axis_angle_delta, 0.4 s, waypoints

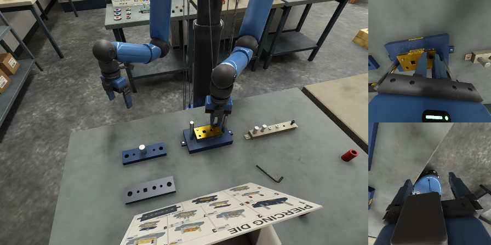R 428 -416 117, 6 -4 -100, -50 -87 0, 94. L 524 -6 84, 1 0 -100, 7 100 0, 18. Base. Camera 989 -113 645, -64 -3 -77, -2 100 -3

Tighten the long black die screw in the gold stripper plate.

right position: 0.0 0.0 0.0
left position: 0.0 0.0 0.0; rotation: -0.01 0.01 1.00 54.2
base: 0.0 0.0 0.0
